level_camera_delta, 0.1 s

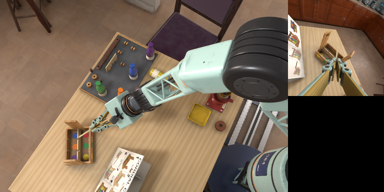R -218 1052 227, -68 72 -18, -53 -31 79, 4. Base. Camera 1276, 0 94 33, 100 0 0

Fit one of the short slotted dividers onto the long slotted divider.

R486514472491515496496 B500500500
